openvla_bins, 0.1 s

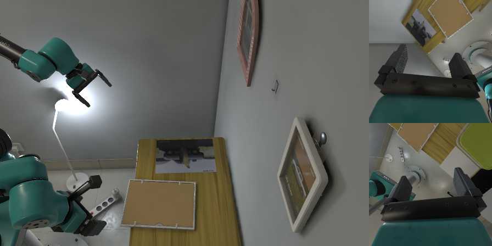R -254 238 791, 29 36 89, 73 51 -45, 94. L -315 -107 1096, 57 64 51, -71 70 -10, 94. Camera 1241, 0 -68 -73

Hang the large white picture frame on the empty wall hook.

129 126 150 134 125 115 255 128 128 128 128 128 128 255
